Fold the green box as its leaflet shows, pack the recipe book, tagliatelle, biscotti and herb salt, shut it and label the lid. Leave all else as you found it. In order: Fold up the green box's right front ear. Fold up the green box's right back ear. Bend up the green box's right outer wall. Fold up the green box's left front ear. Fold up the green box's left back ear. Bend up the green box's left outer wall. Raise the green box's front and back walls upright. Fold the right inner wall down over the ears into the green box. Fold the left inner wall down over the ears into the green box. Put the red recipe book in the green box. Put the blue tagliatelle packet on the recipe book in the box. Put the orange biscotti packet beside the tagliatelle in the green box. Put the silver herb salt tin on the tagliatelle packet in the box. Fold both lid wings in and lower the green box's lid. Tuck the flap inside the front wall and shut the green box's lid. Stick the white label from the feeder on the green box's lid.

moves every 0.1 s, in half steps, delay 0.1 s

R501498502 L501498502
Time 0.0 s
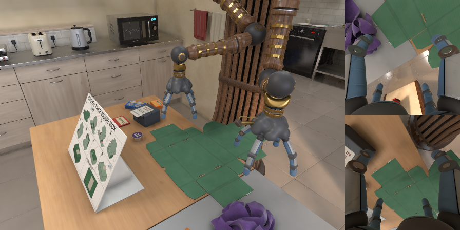C529 R505635512500600500568500427195t500390679i609500679m500609679r391500679e602549549 L579632413500600500432500573196t500610679i610500679m500390679r390500679e613594506

hold
Le509500494
R499500504
Le513500493
hold
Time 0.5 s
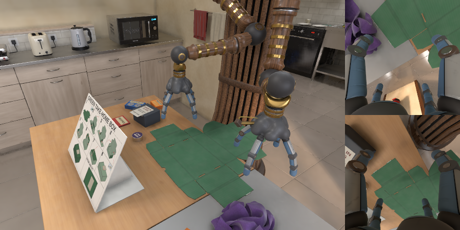C529 R505635512500600500568500427195t500390679i609500679m500609679r391500679e601549549 L579632413500600500432500573196t500610679i610500679m500390679r390500679e615594505

Le514498492
hold
Le516498490
hold
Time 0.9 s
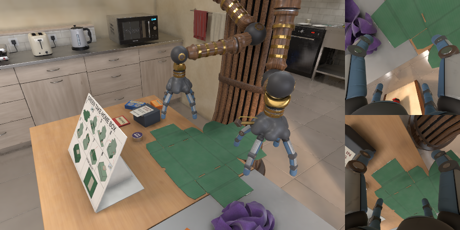C529 R505635512500600500568500427195t500390679i609500679m500609679r391500679e601549549 L579632413500600500432500573196t500610679i610500679m500390679r390500679e617594505

Le516498490
hold
Le516498490
hold
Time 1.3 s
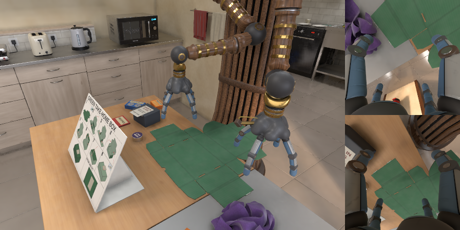C529 R505635512500600500568500427195t500390679i609500679m500609679r391500679e601549549 L579632413500600500432500573196t500610679i610500679m500390679r390500679e620594503

Le515498488
Le519498487
Le519498487
Le517496487
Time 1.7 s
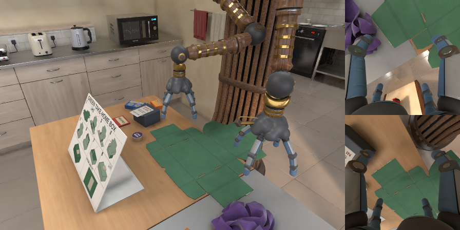C529 R505635512500600500568500427195t500390679i609500679m500609679r391500679e601549549 L579632413500600500432500573196t500610679i610500679m500390679r390500679e625593501

Le517496487
Le517496487
Le519496487
L499496502e521494486
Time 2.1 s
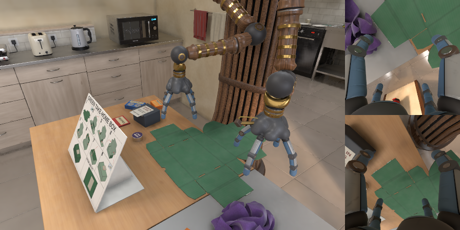C529 R505635512500600500568500427195t500390679i609500679m500609679r391500679e601549549 L579632413500600500432500573196t500610679i610500679m500390679r390500679e627593500

Le521494484
Le523494484
Le524492483
Le524492483
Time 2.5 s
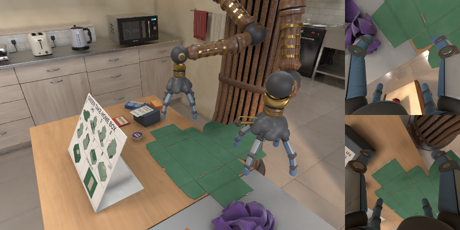C529 R505635512500600500568500427195t500390679i609500679m500609679r391500679e601549549 L579632413500600500432500573196t500610679i610500679m500390679r390500679e632592497

Le526492481
Le528490480
Le529488478
Le531486477
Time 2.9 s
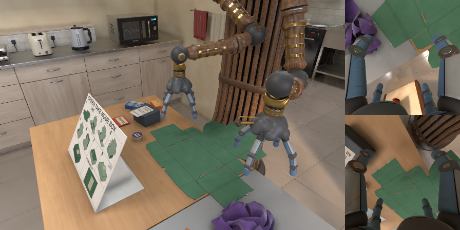C529 R505635512500600500568500427195t500390679i609500679m500609679r391500679e601549549 L579632413500600500432500573196t500610679i610500679m500390679r390500679e637590494

Le533486475
Le533484475
Le532482473
Le534480470
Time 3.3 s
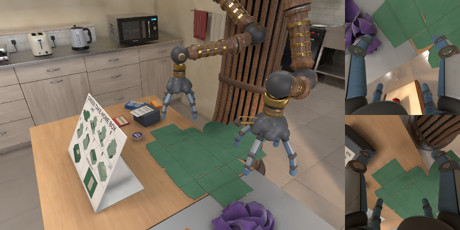C529 R505635512500600500568500427195t500390679i609500679m500609679r391500679e601549549 L579632413500600500432500573196t500610679i610500679m500390679r390500679e644587490

Le535478470
Le535476468
Le535474468
Le532472467
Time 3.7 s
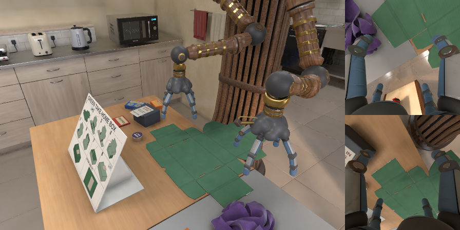C529 R505635512500600500568500427195t500390679i609500679m500609679r391500679e601549549 L579632413500600500432500573196t500610679i610500679m500390679r390500679e652583484

Le532470467
Le532468465
Le532466465
Le530464463
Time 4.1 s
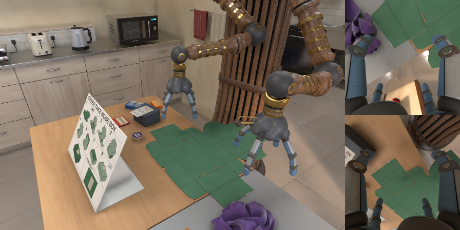C529 R505635512500600500568500427195t500390679i609500679m500609679r391500679e601549549 L579632413500600500432500573196t500610679i610500679m500390679r390500679e660577477

Le528462464
Le526460464
Le525458462
Le523456463
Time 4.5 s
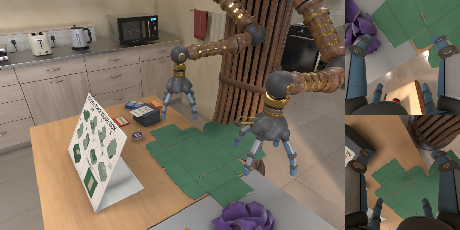C529 R505635512500600500568500427195t500390679i609500679m500609679r391500679e601549549 L579632413500600500432500573196t500610679i610500679m500390679r390500679e666568469

Le521456463
R501490502t500505500i495500500m500495500r505500500 L501488502t500495500i495500500m500505500r505500500e519452462
R501472502 L501470504t500489500i489500500m500511500r511500500e516456467
R501466504 L501466504t500488500i488500500m500512500r512500500e509474481
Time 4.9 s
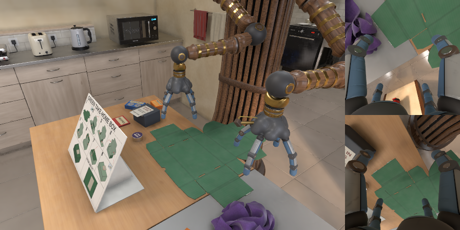C529 R505634512500600500568500427195t500391679i608500679m500608679r392500679e601549549 L579631413500600500432500573196t500609679i609500679m500391679r391500679e671558461

R501480504t500503500i496500500m500496500r504500500 L501480504t500491500i489500500m500511500r511500500
Rt500503500i496500500m500496500r504500500 Lt500494500i489500500m500511500r511500500
Rt500503500i496500500m500496500r504500500 Lt500495500i489500500m500511500r511500500
Rt500503500i496500500m500496500r504500500 Lt500495500i489500500m500511500r511500500
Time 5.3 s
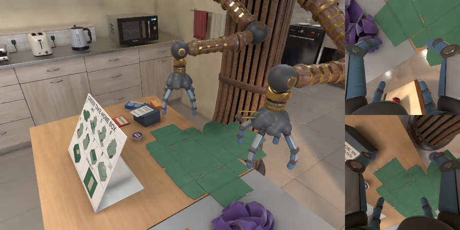C529 R505630513500600500568500427185t500397679i602500679m500602679r398500679e602547548 L579627413500600500432500573170t500595679i594500679m500406679r406500679e673555459

Rt500503500i496500500m500496500r504500500 Lt500493500i489500500m500511500r511500500
Rt500503500i496500500m500496500r504500500 Lt500492500i489500500m500511500r511500500
R502498506t500503500i496500500m500496500r504500500 L499496504t500492500i489500500m500511500r511500500
Rt500503500i496500500m500496500r504500500 L500494506t500491500i488500500m500512500r511500500
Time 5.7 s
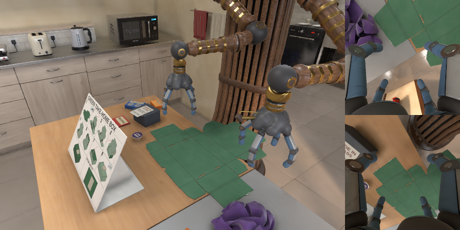C529 R505630513500600500568500427175t500402679i596500679m500596679r404500679e602547548 L579627413500600500432500573145t500586679i579500679m500421679r421500679e673555459

Rt500503500i496500500m500496500r504500500 Lt500491500i488500500m500512500r512500500
Rt500503500i496500500m500496500r504500500 Lt500491500i488500500m500512500r512500500
Rt500503500i496500500m500496500r504500500 Lt500491500i488500500m500512500r512500500
Rt500503500i496500500m500496500r504500500 Lt500491500i488500500m500512500r512500500
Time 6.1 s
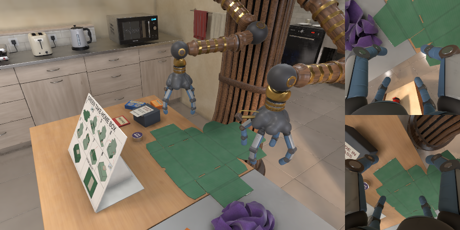C529 R505630513500600500568500427167t500405679i592500679m500592679r408500679e602547548 L579626413500600500432500573123t500576679i567500679m500433679r433500679e673555459

Rt500504500i496500500m500496500r504500500 Lt500489500i488500500m500512500r512500500 B500503499
Rt500504500i496500500m500496500r504500500 L501498502t500488500i487500500m500513500r513500500 B500508498
Rt500504500i496500500m500496500r504500500 Lt500488500i487500500m500513500r513500500 B500514496
Rt500503500i496500500m500496500r504500500 Lt500487500i487500500m500513500r513500500 B501521494
